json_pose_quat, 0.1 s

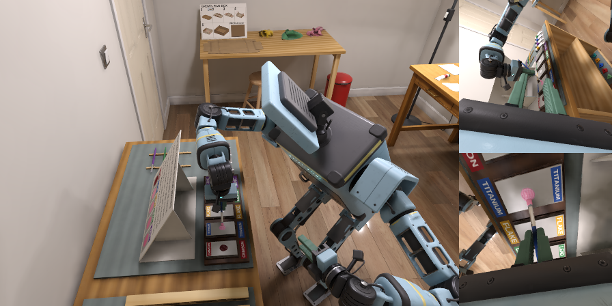R 499 -98 95, -9 -16 -98, 87 -49 0, 8. L 416 231 192, -13 -97 -21, -12 22 -97, 28. Base. Camera 887 565 972, -42 -65 -63, -83 55 -1
{"right": {"position": [0.499, -0.098, 0.095], "rotation": [0.048, 0.860, 0.502, -0.081], "gripper": 0.008}, "left": {"position": [0.416, 0.231, 0.192], "rotation": [0.089, 0.005, -0.777, 0.623], "gripper": 0.028}, "base": [0.000, 0.000, 0.000]}

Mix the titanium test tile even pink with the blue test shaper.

{"right": {"position": [0.501, -0.087, 0.095], "rotation": [0.048, 0.859, 0.502, -0.082], "gripper": 0.005}}
